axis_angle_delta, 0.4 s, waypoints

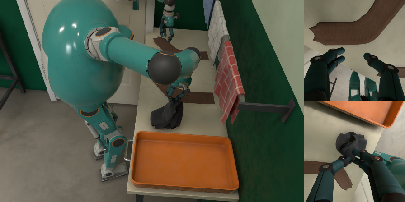R 265 -353 934, -20 3 -98, -97 10 21, 0, tips 0 -13 145, 12 3 146, -12 1 147. L 480 171 891, 0 -1 -100, 10 -99 1, 45, tips 0 32 146, 12 -31 147, -12 -31 147. Base. Camera -163 -1037 1760, 30 62 -72, 92 -39 4

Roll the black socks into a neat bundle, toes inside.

right position: 3.5 -0.2 -3.1; rotation: 0.04 -1.00 0.01 1.0; thumb: 0.0 2.2 -1.1; index: 0.0 -1.6 -0.8; middle: 0.0 -1.8 -1.0
left position: 0.0 0.0 0.0; gripper: 4.6; thumb: 0.0 0.0 0.0; index: 0.0 0.0 0.0; middle: 0.0 0.0 0.0
base: 0.0 0.0 0.0
